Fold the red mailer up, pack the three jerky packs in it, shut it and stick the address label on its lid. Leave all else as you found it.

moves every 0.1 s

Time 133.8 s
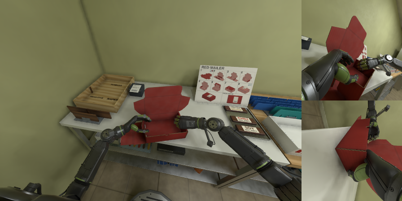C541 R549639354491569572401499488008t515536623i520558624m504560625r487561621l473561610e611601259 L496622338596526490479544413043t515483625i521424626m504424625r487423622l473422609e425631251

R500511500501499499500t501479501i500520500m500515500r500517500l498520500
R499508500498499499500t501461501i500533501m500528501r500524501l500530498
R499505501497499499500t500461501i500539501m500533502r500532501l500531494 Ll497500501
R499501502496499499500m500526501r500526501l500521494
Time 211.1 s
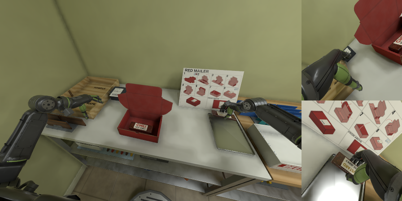C541 R626630366500600500518500598047t515523624i521585626m503585625r487580621l473581609e622569266 L417606354512596523455526415096t515512623i521396625m504394626r487394621l472397603e385602258

R499487499
hold
hold
hold
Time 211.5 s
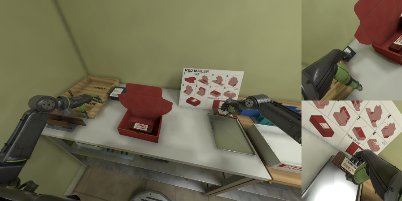C541 R626627366500600500518500598047t516523624i521585625m503585625r487580621l473581609e622568266 L417606354512596523455526415096t515512623i521396625m504394626r487394621l472397603e385602258

hold
hold
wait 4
R497508483
R494517468
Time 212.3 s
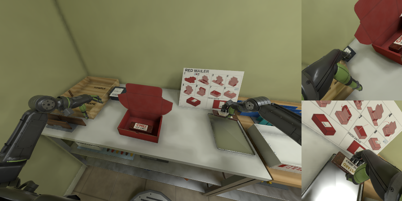C541 R625628363500600500518500598046t516523624i521585625m503585625r487580621l473581609e624568263 L417606354512597523455526415096t515512623i521396625m504394626r487394621l472397603e385602257

R495519469
R496515480
R498514488
R498513492t501516496i499487499m501496499
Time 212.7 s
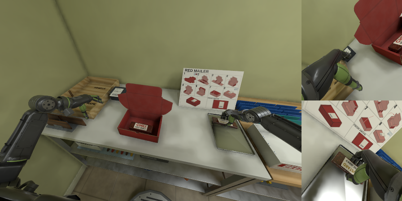C541 R624637354500600500518500598047t516523624i521585625m503585625r487580621l473581609e627570256 L417606354512596523455526415096t515512623i521396625m504394626r487394621l472397603e385602258

R499507498t500505499i500496500m500499500
R501502502t500499500i500501500m500501500r500501500l500501500
Rt500497500i500504500m500504500r500504500l500504500
R500502501t500495500i500506500m500506500r500506500l500506500
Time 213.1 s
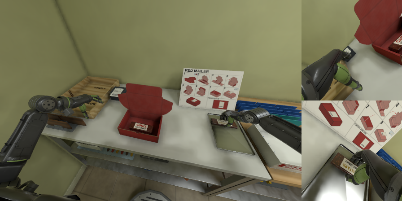C541 R624638354500600500518500598052t515521624i521587625m504587625r487582621l473584609e627571256 L417606354512596523455526415096t515512623i521396625m504394626r487394621l472397603e385602258

R499508501499502500500t500484500i500509500m500508500r500507500e497501507
R499513501500504500500i500504500m500502500r500505500e497501507
R499509501t500490500i500497500m500497500e497504505
Rt500508501i500494500m500494501r500493501l500496500e498504502
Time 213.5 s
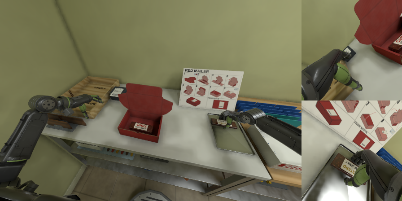C541 R624640356500600501522499598066t514509624i521590625m503590625r487587621l473587609e626572258 L417606354512596524455526415096t515512623i521396625m504394626r487394621l472397603e386602258

Rt501513501i500488500m500488501r500487501l500488500
Ri500488500m501488500r500488500l500489500
R500509497499500500500t501511500i500488500m501488500r500493500l500490500
Rt501510500i500488500m500488500r500504500l500496500
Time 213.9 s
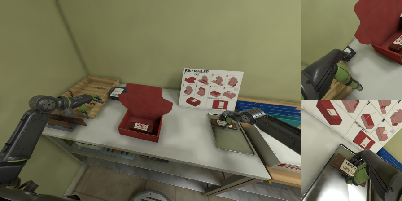C541 R624640356500600500522500598050t514512625i521578626m504577625r487576622l473574609e626572259 L417606355512596524455526415096t515512623i521396625m504394626r487394621l472397603e386602259

Rt501504499i500499500m500501500r500499500l500502500
Rt502515498i500495499m500501500r500497499
R501509497t503526495i500492498m500500499r500496499
R501508497t503527495i500490498m500497499r500497499
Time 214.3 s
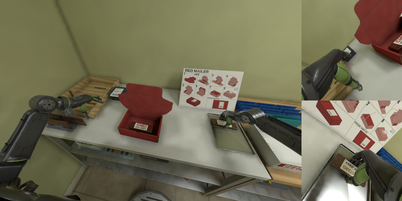C541 R624640356500600501522499598047t514515624i521577625m504577625r487576621l473577609e626572259 L417606354512596524455526415096t515512623i521396625m504394626r487394621l472397603e386602259

R501503498t503528494i500485497m500492498l500497500
R501496498i500484498l500496500
R501486498t502526495m500491499l500496500
R500476499
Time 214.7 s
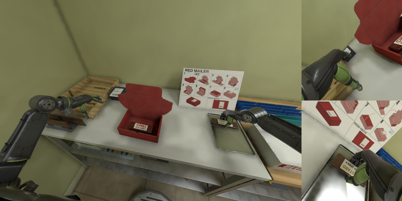C541 R623637355500600500522500598046t515515624i521577626m504576625r487576621l473573609e626571257 L417606354512597523455526415096t515512623i521396625m504394626r487394621l472397603e385602258

R500469499
R499470498
R500480499
Rt500527494i499484497
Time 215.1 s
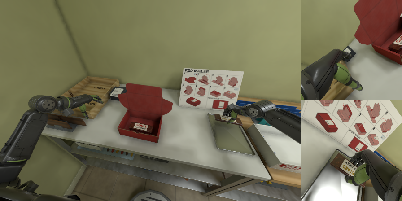C541 R624627355500600500522500598046t515515624i521577626m504576625r487575621l473572609e628567256 L417606354512596523455526415096t515512623i521396625m504394626r487394621l472397603e385602258

hold
hold
hold
hold
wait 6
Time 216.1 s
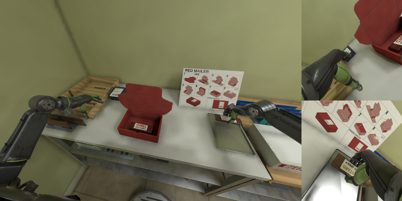C541 R624628355500600500522500598046t514515624i521577626m504576625r487575621l473572609e628567256 L417606354512596523455526415096t515512623i521396625m504394626r487394621l472397603e385602258

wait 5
Rt500526495m501492498r501497500
hold
hold
hold
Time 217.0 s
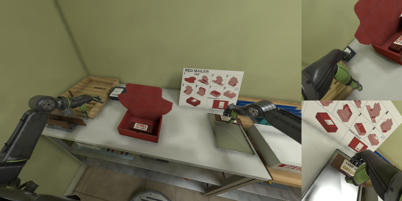C541 R624628355500600500522500598046t513515624i521576626m504576625r488576622l473572609e628567256 L417606354512596523455526415096t515512623i521396625m504394626r487394621l472397603e385602258

hold
hold
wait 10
R481487493501500500500
R462476487t502525495i500486497
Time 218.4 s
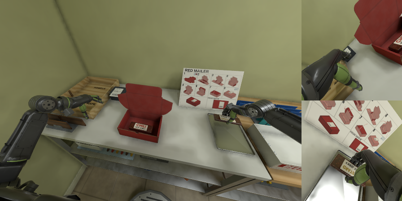C541 R618624353500600501522499598046t513515624i521576626m505576625r488576622l473572609e628566254 L417606354512597523455526415096t515512623i521396625m504394626r487394621l472397603e385602258

R453473484502500499500
R451479483502500499500t502524495e502492498
R444487481502500499500
R438496478502500500500i499487498m500493498
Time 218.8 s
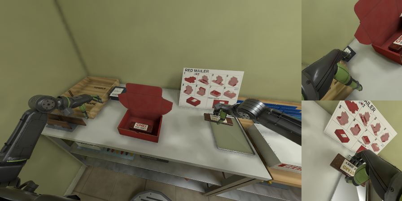C541 R595617346502600505522495597046t514515624i521576625m505576625r488576622l473572609e629563253 L417606354512596523455526415096t515512623i521396625m504394626r487394621l472397603e385601258

R433500476503500500500t502523496
R431499474503500499500
R430499474503500499500
R429499476503500499500e475512540
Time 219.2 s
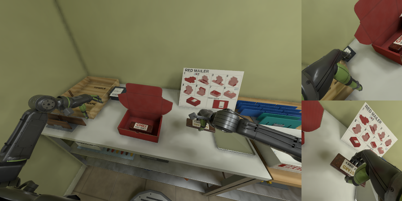C541 R565617335503599510522489597047t514515624i521576626m504576625r488575622l473572609e625568262 L417606354512596523455526415096t515512623i521396625m504394626r487394621l472397603e385601258

R430500480503500499500e467513546
R432499486e457514549
R432500496501500500500e448514550
R434499508502500500500e441512546
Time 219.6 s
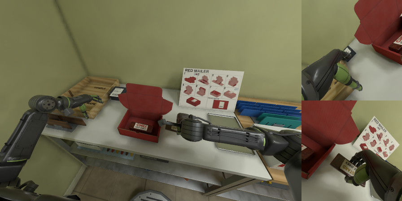C541 R535617332503599514523486596047t514515624i521576626m504576625r488575622l473572609e607574283 L417606354512597523455526415096t515512623i521396625m504394626r487394621l472397603e386601258

R434499514e437509540
R433499516501500500500e434504534
R435499517e434501527
R438499517502500500500e437500519
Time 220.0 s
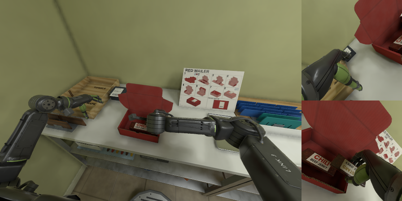C541 R509617338504599515523485596047t514515624i521576626m504576625r488575622l473572609e579577297 L417606354512597523455526415096t515512623i521396625m504394626r487394621l472397603e386601258

R442500516502499500500e440501512
R448501515500499500500e446501506
R462513513492500503500e460504501
R476525510485500505500e473508498
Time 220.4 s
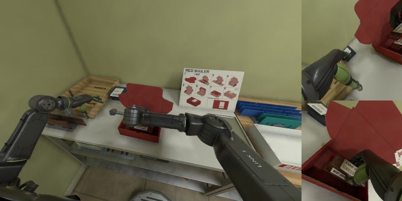C541 R486622345502600507523493597047t514515624i521576626m504576625r488575622l473572609e556578300 L418606354512596523455526415096t515512623i521396625m504394626r487394621l472397603e386601258

R490528506488500504500e486511496
R498525501e495511496
R502522499
R502519499
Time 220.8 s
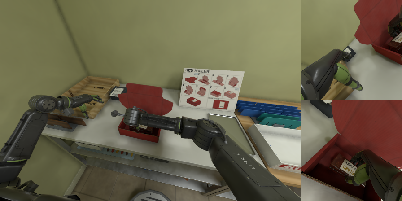C541 R484633346500600500523500597047t514515624i521576626m504576625r488575622l473572609e552582299 L418606354512596523455526415096t515512623i521396625m504394626r487394621l472397603e386601258

R501511499t500523496i500487498
hold
hold
hold
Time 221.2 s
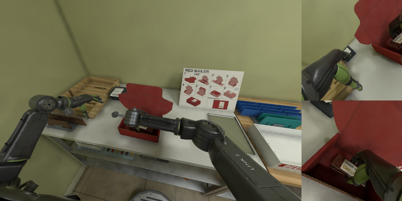C541 R484634346500600500523500597046t514514624i521576626m504576625r488575622l473572609e552583299 L418606354512596523455526415096t515512623i521396625m504394626r487394621l472397603e386601258

hold
Rt500522496i500488498r500497500
Rt500511499i500494499m500497499r500499500
Rt500499500i500501500m500501500r500501500
Rt500498500i500503500m500502500r500503500l500503500
Rt500496500i500504500m500504500r500505500l500505500
